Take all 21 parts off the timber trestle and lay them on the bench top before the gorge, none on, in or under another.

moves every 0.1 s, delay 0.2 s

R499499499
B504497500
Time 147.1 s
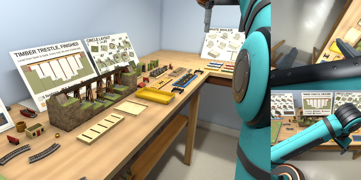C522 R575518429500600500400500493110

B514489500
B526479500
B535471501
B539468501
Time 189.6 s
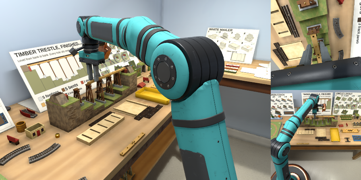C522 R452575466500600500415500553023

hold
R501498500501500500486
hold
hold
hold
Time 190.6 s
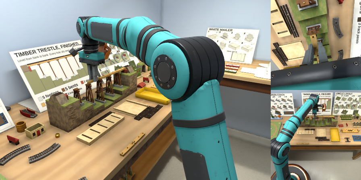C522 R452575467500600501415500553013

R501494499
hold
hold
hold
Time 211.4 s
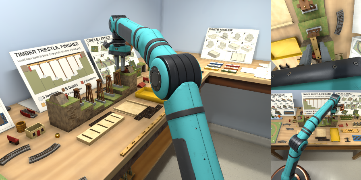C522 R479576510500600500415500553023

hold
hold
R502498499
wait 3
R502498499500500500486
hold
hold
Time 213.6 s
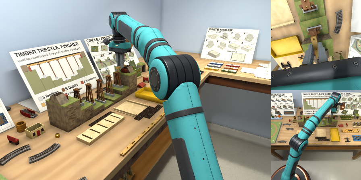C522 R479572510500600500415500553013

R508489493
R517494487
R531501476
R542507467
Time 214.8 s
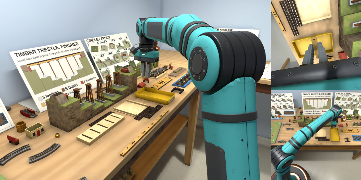C522 R514579483500600500415500553013

R548525462
R545530465
R535536473
R523542482
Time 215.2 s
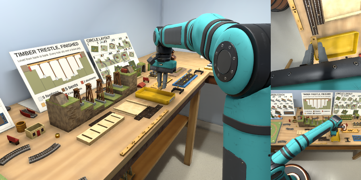C522 R532587469499600500415500553013

R511543491
R504539495
R500528498
R499517499
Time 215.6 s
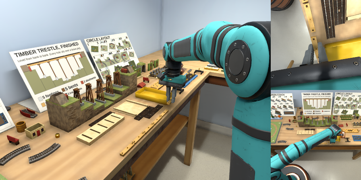C522 R541603464500600500415500553013

R500507499
R500502499
hold
hold
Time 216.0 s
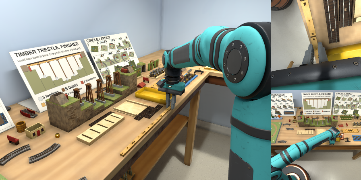C522 R541609463500600500415500553013

R500499499
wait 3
R500499499500500500514
R500499499500500500510
hold
hold
R500496499
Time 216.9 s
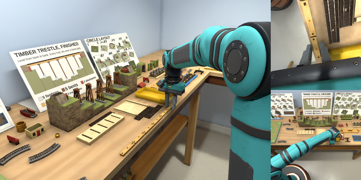C522 R541609463500600500415500553023

R500488499
R500480500
R497474501
R491470506499500501500
R477467514498500502500
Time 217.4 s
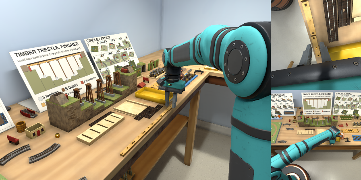C522 R540606464500600500415500553023

R465466522496500503520
R456467528495500503500
R452468530495500503500
R450469531495500503500
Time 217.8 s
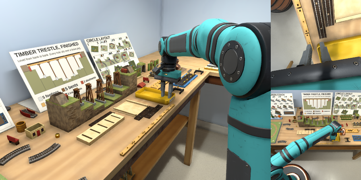C522 R533594468498600498415500553024

R450470531495500504500
R450471532494500504500
R449472532494500504500
R449473532494500504500
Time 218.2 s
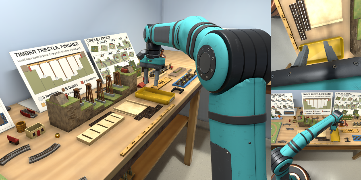C522 R515583479495599491415500553043

R448473532495500504500
R449474533495500504500
R450477532495500504500
R455483529495500504500
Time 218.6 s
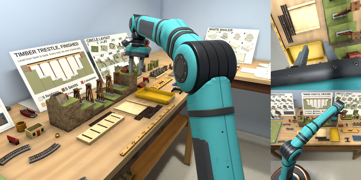C522 R497573491491598484415500553043

R463491523495500504500
R475502515
R487515508
R495526502
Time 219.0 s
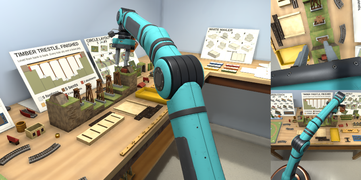C522 R479567502487597478415500553043

R500531500
R501526500
R501516500
R501506499
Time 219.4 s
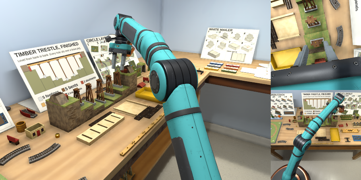C522 R476573504485596477415500553043

hold
hold
hold
R501499499500500500486
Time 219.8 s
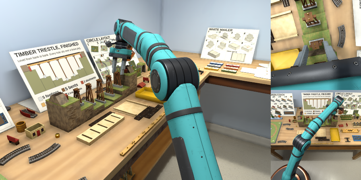C522 R476579504485596477415500553043

hold
hold
hold
R501498499
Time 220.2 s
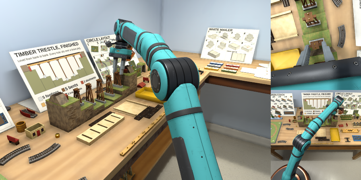C522 R476579504485596477415500553033

R501494499
R501488499
R501484499
R501485499
R501490499
hold
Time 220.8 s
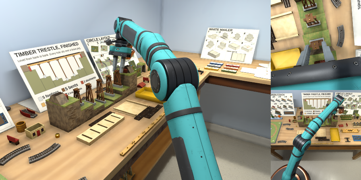C522 R476576504485596477415500553033

hold
hold
R501493499
R502488498
R504488493502501499500
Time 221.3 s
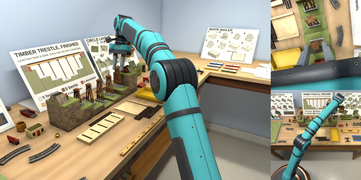C522 R476574504485596477415500553033

R506491485504501497500
R510496470508501495500
R515500458512502492500
R519503448515502491500
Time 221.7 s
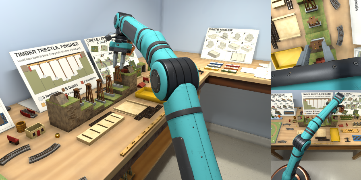C522 R477571502486597479416500554033

R521505444517502489500
R521507443517502489500
R521507442517503488500
R521507442516503489500
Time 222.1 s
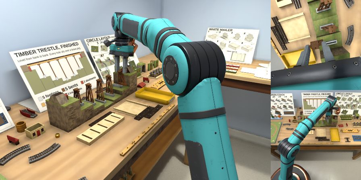C522 R482573485497600495417500556033

R521507442516502488500
R521509443515502488500
R520510443515502488500
R521512443515503488500
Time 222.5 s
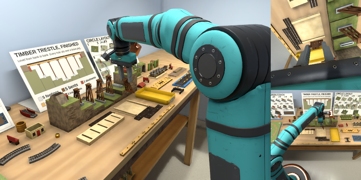C522 R490576465511598516419500559033

R521513443515503488500
R520516444515502489500
R519520447514502489500
R516526456511502491500
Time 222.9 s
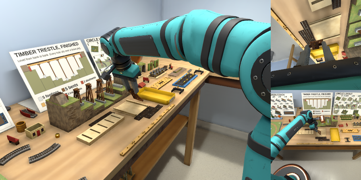C522 R497580447525591532421500561033

R511531468507502493500
R506534481503501496500
R501533490
R498532494
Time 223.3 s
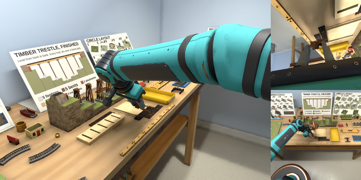C522 R504590428538580547422500563033

R496530494
R497525494
R498518496
R500510498
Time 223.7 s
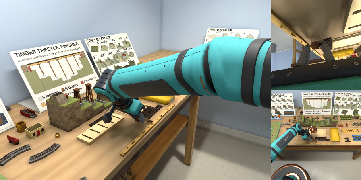C522 R503602425539579548422500563034

hold
hold
R501499499500500500514
R501499499500500500510
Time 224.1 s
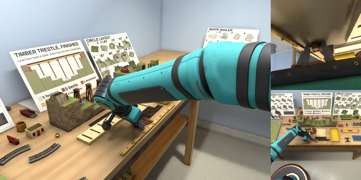C522 R503607424539579547422500563034

hold
hold
R500498500
R500492500
R500486500
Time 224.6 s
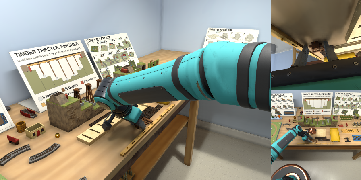C522 R503607424539579547422500563043

R499480503499500502500
R496478508498499503500
R490474520494499505500
R483469532491498507500
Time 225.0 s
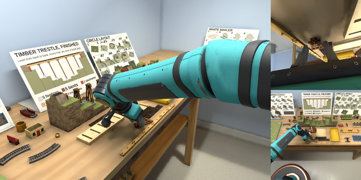C522 R502603424539579547422500563043

R478465542488498510500
R476464545487498511500
R476464546486498511500
R475465547486497511500
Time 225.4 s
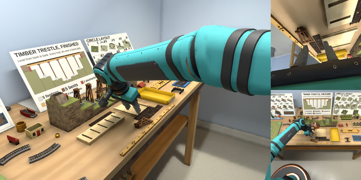C522 R497593435531587539421500562043

R475465547486497511500
R475465547486497511500
R475466547486498511500
R475468548485498511500
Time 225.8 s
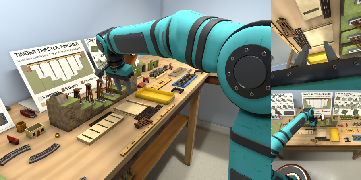C522 R488582450519595525420501559043

R475470549485497511500
R475472550485497512500
R475478549485498511500
R476487546485498510500
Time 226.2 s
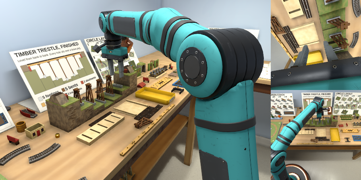C522 R477569470504600504417501556043

R481505536488498508500
R488521523492499506500
R495532509496500503500
R499536502
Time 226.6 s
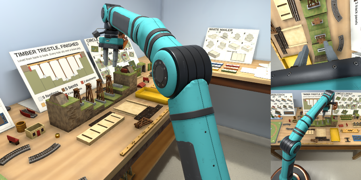C522 R468564487491599486416500553043

R501531500
R501521499
R501510499
hold
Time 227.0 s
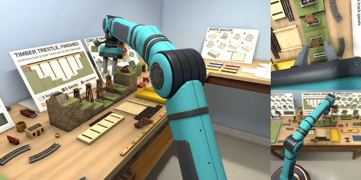C522 R467576490489598482415500553043

hold
hold
R501498499500500500486
hold
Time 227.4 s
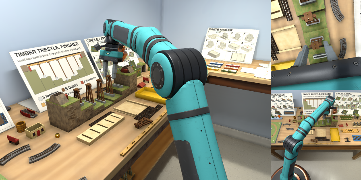C522 R467579490489598482416500553043

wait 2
R501498499
R501493499
R501488499
R501485499
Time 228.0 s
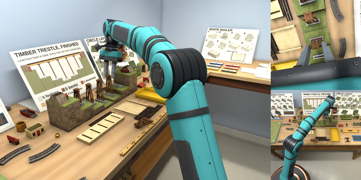C522 R466579490489598482415500553033

R501485499
hold
R501494499
hold
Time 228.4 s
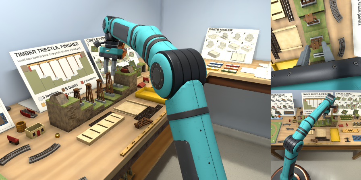C522 R466575490489598482415500553033

hold
hold
R503498493502499499500
R506498484505499497500
R510497469509499495500
